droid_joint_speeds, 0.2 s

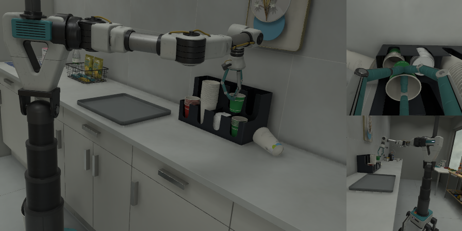R joints 93 115 -86 75 -90 86 123, 231 -795 1109, 18 -7 -98, 94 30 15, 0, tips 0 -7 198, 5 2 199, -6 3 199. Torso joints 472. Base. Camera -1255 -539 1486, 95 0 -31, 3 -100 8

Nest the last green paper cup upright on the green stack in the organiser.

[0.09, 0.05, -0.44, -0.07, 0.05, -0.43, -0.09, 1.00, 0.000, 0.000, 0.000, 0.000, 0.000, 0.000, 0.000, 0.000, 0.000, -0.001, 0.000, 0.000, 0.00]
